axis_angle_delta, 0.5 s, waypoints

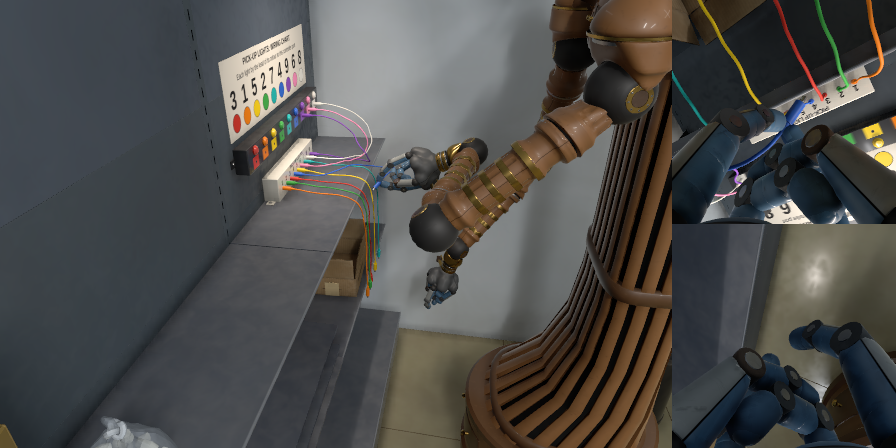R 442 -325 381, 30 -2 -95, -82 50 -27, 0, tips 0 28 136, 20 1 179, 0 -25 92, -20 0 178. L 600 -92 1012, 92 -4 -38, -6 96 -26, 0, tips 0 -29 136, 10 -1 178, 0 26 89, -10 0 178. Base. Camera 379 1309 1641, 23 -85 -48, -97 -23 -5

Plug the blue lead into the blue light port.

right position: 0.0 0.0 0.0; thumb: 0.0 0.7 -1.4; index: 0.0 0.0 0.0; middle: 0.0 0.2 1.3; ring: 0.0 0.0 0.0
left position: 1.4 -0.8 4.8; rotation: 0.85 0.01 -0.53 21.2; thumb: 0.0 -0.5 -1.2; index: -1.5 0.0 -0.9; middle: 0.0 -0.1 1.3; ring: 1.4 0.0 -0.9
base: 0.0 0.0 0.0
